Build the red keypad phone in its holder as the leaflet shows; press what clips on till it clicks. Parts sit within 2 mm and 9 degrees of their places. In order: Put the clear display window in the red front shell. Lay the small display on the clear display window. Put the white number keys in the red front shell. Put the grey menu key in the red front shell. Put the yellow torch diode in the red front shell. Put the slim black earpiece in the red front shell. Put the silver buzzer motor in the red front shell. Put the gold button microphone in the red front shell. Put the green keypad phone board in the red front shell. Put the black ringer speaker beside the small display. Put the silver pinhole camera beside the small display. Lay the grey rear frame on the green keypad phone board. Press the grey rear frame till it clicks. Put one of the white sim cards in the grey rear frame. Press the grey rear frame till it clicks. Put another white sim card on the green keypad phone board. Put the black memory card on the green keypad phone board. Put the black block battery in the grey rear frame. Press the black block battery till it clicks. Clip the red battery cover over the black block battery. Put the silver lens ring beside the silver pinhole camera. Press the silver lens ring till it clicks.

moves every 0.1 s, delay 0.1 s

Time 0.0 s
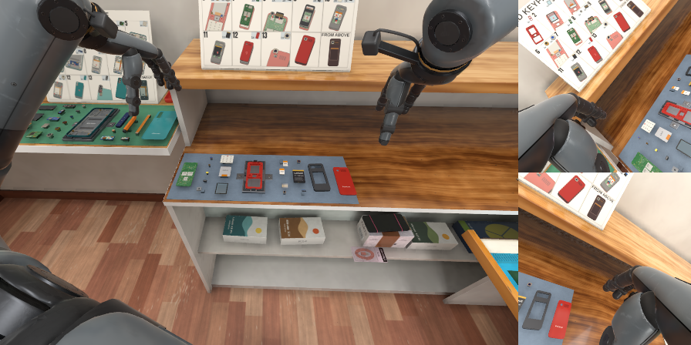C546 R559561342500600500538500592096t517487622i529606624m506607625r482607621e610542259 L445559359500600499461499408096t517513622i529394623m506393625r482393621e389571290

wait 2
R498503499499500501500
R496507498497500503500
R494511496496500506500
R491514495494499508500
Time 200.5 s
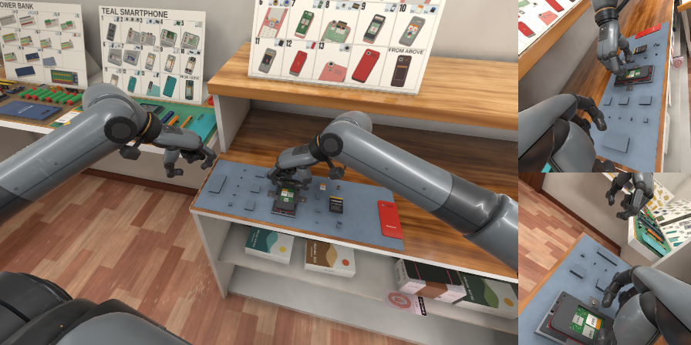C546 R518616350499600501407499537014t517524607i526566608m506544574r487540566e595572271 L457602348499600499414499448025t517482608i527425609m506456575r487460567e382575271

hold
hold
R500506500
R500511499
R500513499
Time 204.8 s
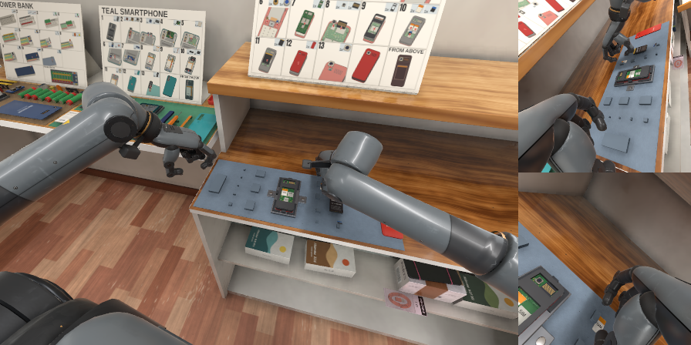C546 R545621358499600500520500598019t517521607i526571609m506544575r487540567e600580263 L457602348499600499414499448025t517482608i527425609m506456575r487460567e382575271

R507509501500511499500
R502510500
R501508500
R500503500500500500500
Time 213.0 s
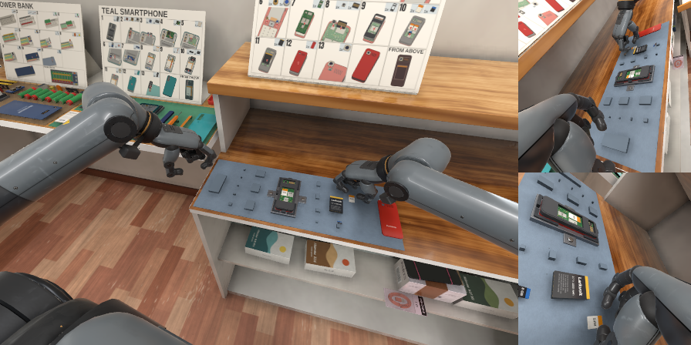C546 R563625350511599505432504573010t517527607i526566609m506544575r487540567e615565251 L457602348499600499414499448025t517482608i527425609m506456575r487460567e382575271

R500499501497483504500
R501499501497483504500
R501500501497483504500
R500500502497482504500
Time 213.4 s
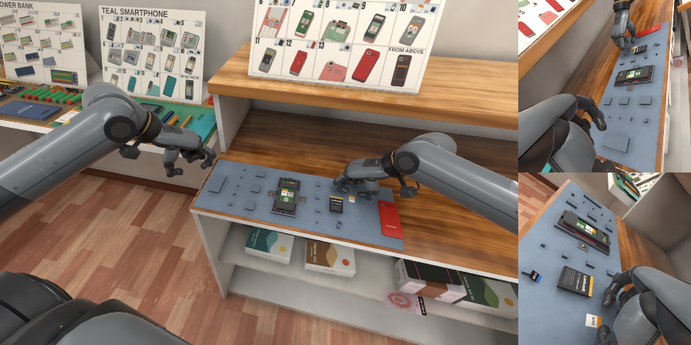C546 R563625350504600502416502554010t517527607i526566609m506544575r487540567e613565255 L457602348499600499414499448025t517482608i527425609m506456575r487460567e382575271

R500500502497482504500e489502514
R500499501498487503500
R500499500499494501500
L500500499
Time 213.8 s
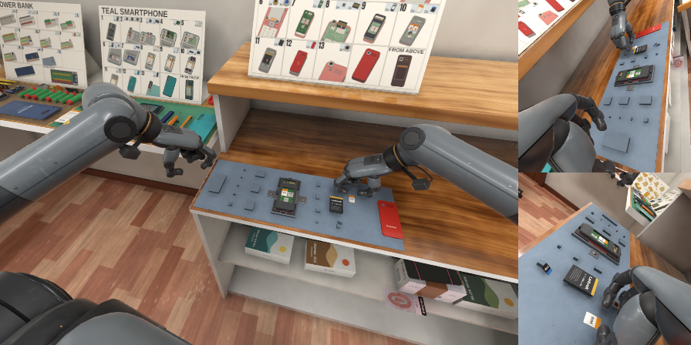C546 R563625350500600500407500537010t517527607i526566609m506544575r487540567e609566259 L457602348499600499414499448025t517482608i527425609m506456575r487460567e382575271

R500500500500500500500
hold
hold
hold
R501503499
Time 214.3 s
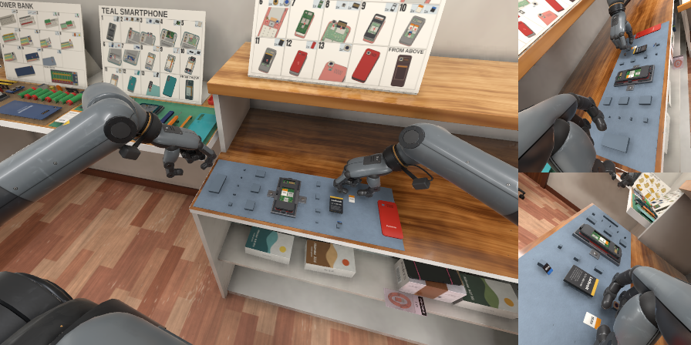C546 R563625350499600500407500537010t517527607i526566609m506544575r487540567e609566259 L457602348499600499414499448025t517482608i527425609m506456575r487460567e382575271

R501506499
R501507499
R500505500501501500500
hold
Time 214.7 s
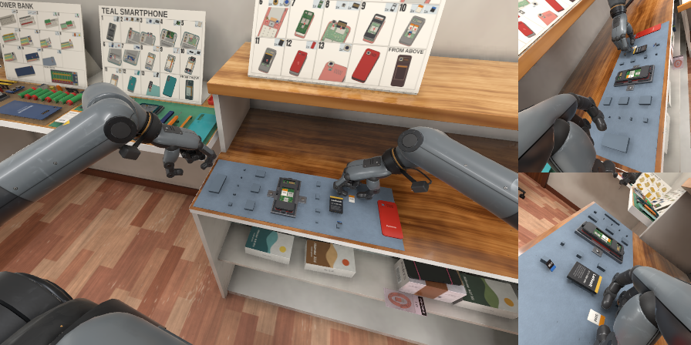C546 R563627350499600500407499537010t517527607i526566609m506544575r487540567e609568259 L457602348499600499414499448025t517482608i527425609m506456575r487460567e382575271

R500500499500500500500
hold
R500500500
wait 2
R500500500
R500501500
hold
